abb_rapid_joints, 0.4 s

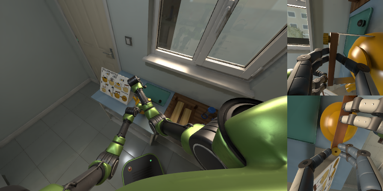R joints -11 27 82 -26 -78 -141, 669 -152 203, -1 -2 -100, -87 50 0, 15, tips 0 -17 145, 12 15 146, -12 16 146. L joints -35 12 77 13 -49 -19, 597 -202 170, 65 -75 -14, -9 10 -99, 11, tips 0 8 141, 12 -20 146, -12 -20 146. Torso joints 707. Base. Head -18 52. Camera 102 -24 926, 58 -19 -79, -31 -95 0
T_ROB_R: MoveAbsJ [-11.5,26.9,82.0,-26.3,-78.3,-140.9], vmax, fine, tool0;
T_ROB_R: g_MoveTo 15.1;
T_ROB_R: Set_thumb [0.0,-16.6,144.6];
T_ROB_R: Set_index [11.5,15.2,146.1];
T_ROB_R: Set_middle [-11.5,16.1,146.0];
T_ROB_L: MoveAbsJ [-34.8,12.5,77.0,12.7,-48.8,-19.2], vmax, fine, tool0;
T_ROB_L: g_MoveTo 10.9;
T_ROB_L: Set_thumb [0.0,7.8,140.5];
T_ROB_L: Set_index [11.5,-20.2,145.8];
T_ROB_L: Set_middle [-11.5,-20.2,145.9];
Set_torso [707.2];
Set_base [0.0,0.0,0.0];
Set_head [-18.2,52.5];

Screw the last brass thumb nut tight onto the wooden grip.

T_ROB_R: MoveAbsJ [-13.4,36.4,66.0,-41.2,-102.7,-95.2], vmax, fine, tool0;
T_ROB_R: g_MoveTo 0.5;
T_ROB_R: Set_thumb [0.0,-10.3,142.3];
T_ROB_R: Set_index [11.5,9.7,144.4];
T_ROB_R: Set_middle [-11.5,10.9,144.2];
T_ROB_L: MoveAbsJ [-34.8,12.7,75.9,12.5,-49.4,-19.1], vmax, fine, tool0;
T_ROB_L: g_MoveTo 0.0;
T_ROB_L: Set_thumb [0.0,-6.8,131.9];
T_ROB_L: Set_index [11.5,2.2,137.6];
T_ROB_L: Set_middle [-11.5,3.7,136.4];
